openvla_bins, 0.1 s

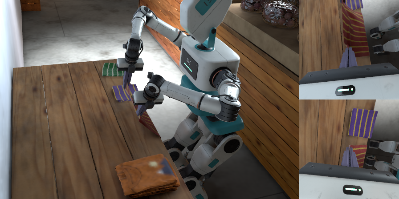R -127 -73 1825, -21 73 65, 94 -4 34, 2. L -47 61 1621, -29 48 83, 94 -4 35, 2. Base. Camera 1864, 6 -84 -53

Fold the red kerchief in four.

121 131 127 128 128 128 1 120 131 127 128 128 128 6 128 128 128
